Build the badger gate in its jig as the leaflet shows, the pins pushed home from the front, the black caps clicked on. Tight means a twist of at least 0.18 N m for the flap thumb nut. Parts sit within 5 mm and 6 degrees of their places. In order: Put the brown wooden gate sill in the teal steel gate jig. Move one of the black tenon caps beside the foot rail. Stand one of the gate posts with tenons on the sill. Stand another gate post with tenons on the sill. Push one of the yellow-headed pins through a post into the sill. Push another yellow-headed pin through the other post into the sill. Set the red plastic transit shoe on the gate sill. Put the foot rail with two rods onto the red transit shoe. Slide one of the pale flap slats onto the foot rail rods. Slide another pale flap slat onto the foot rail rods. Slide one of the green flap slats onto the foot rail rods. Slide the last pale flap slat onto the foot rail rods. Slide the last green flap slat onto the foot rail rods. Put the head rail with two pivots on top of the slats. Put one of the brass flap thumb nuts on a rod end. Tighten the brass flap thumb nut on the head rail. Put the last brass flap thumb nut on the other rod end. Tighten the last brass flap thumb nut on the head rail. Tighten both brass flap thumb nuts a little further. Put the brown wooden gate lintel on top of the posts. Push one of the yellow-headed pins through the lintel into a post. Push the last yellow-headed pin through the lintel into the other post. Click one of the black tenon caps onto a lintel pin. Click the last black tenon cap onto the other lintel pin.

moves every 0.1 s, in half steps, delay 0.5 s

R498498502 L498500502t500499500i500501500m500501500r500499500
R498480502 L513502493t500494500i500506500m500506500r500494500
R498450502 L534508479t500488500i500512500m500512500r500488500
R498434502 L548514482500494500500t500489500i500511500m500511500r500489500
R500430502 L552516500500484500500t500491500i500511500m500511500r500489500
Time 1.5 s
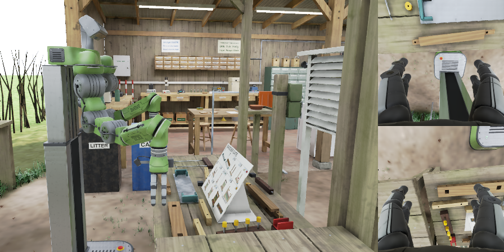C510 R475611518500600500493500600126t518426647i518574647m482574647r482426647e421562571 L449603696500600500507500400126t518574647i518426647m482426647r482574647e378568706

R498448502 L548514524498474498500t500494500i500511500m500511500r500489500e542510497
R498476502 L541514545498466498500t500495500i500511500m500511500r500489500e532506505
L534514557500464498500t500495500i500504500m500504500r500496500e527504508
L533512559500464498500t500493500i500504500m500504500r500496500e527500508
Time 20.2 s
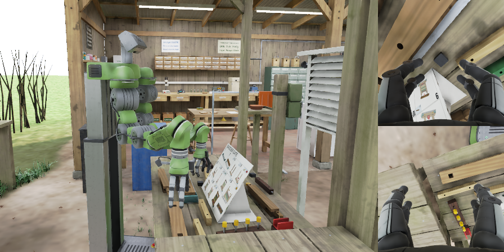C510 R494611515500600500512500599126t518426647i518574647m482574647r482426647e452569576 L519644678500600500565500576071t518543646i518457646m482457646r482543646e453607710

Lt500496500i500502501m500502501r500497501
Lt500484495i500522493m500522493r500478493
Lt500500501i500500501m500500501r500501501
Lt500504502
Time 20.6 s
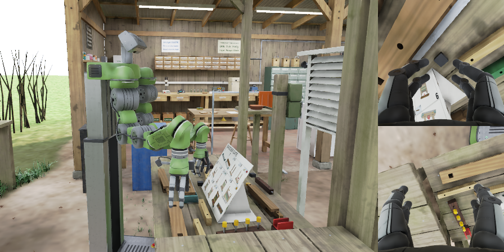C510 R494611515500600500512500599126t518426647i518574647m482574647r482426647e452569576 L519644678500600500565500576046t518531646i518469646m482468646r482531646e453607710

hold
Li500494501m500494501
hold
hold
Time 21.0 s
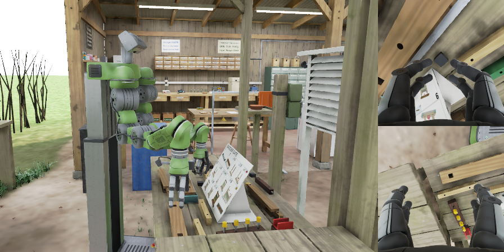C510 R494611515500600500512500599126t518426647i518574647m482574647r482426647e452569576 L519644678500600500565500576026t518522645i518479645m482479645r482520645e453607710

hold
hold
L498502500
L498510500
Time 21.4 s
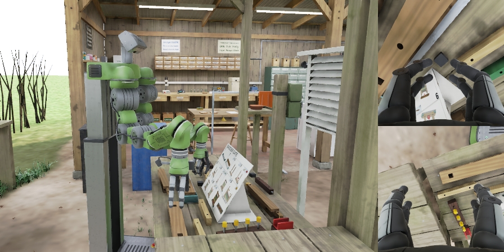C510 R494611515500600500512500599126t518426647i518574647m482574647r482426647e452569576 L519644678500600500565500576035t518526647i518474647m482474647r482526647e453607710

L498530502
L498550504e489514505
L498556502500500498500
L498556502
L498540502
L498522502
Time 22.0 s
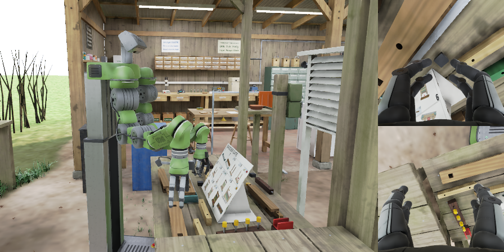C510 R494611515500600500512500599126t518426647i518574647m482574647r482426647e452569576 L519646678500600500565500576036t518526647i518474647m482474647r482526647e453608710

L498508502
L498502502
hold
hold
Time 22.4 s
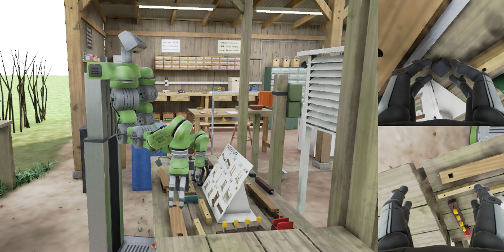C510 R494611515500600500512500599126t518426647i518574647m482574647r482426647e452569576 L519658678500600500565500576036t518526647i518474647m482474647r482526647e451611711

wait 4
Lt500494500i500505500m500505500r500495500
hold
Lt500494500i500505500m500505500r500495500
Lt500494500i500505500m500505500r500495500
Lt500494500i500505500m500505500r500495500
Lt500494500i500505500m500505500r500495500
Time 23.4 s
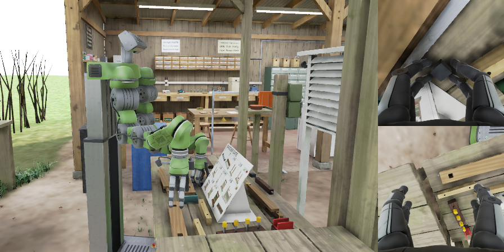C510 R494611515500600500512500599126t518426647i518574647m482574647r482426647e452569576 L519660678500600500565500576036t518526647i518474647m482474647r482526647e450612711

Lt500494500i500505500m500505500r500495500
Lt500494500i500505500m500505500r500495500
Lt500499500i500505500m500502500r500495500
Li500500499m500500499r500495500
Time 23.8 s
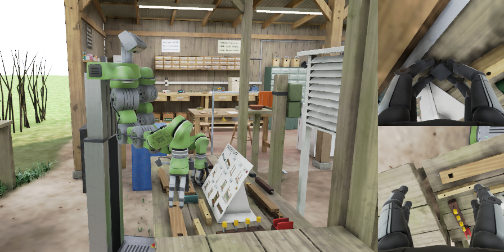C510 R494611515500600500512500599126t518426647i518574647m482574647r482426647e452569576 L519660678500600500565500576022t518518647i518480647m482480647r482520647e450612711

Lt500491496i500511496m500511496r500490496
Lt500476488i500531484m500531484r500471484
Lt500471483i500539476m500539476r500464476
Lt499474484m500537477
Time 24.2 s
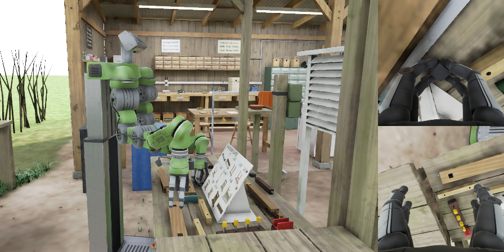C510 R494611515500600500512500599126t518426647i518574647m482574647r482426647e452569576 L519660678500600500565500576011t519511647i518484647m482485647r482515647e450612711

L498492502
L498484502r500466478
L500468502
L498448502
